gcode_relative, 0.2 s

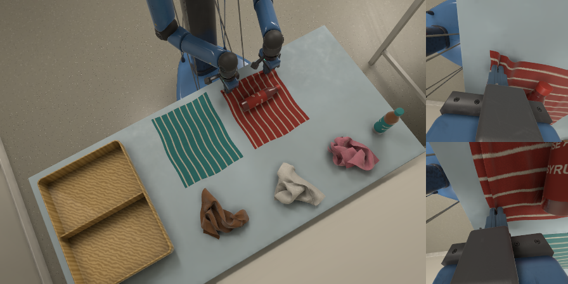R 348 -96 13, 0 0 -100, 100 1 0, 5. L 351 102 13, 0 0 -100, 100 0 0, 2. Base. Camera 934 -429 1318, -29 11 -95, 48 88 -4

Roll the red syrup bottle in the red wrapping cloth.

T1 G91 G1 X2.0 Y0.2 Z7.0 A0.0 B-0.4 C0.0 S6.7
T2 G91 G1 X0.5 Y0.1 Z6.5 A0.0 B-0.2 C0.0 S0.0
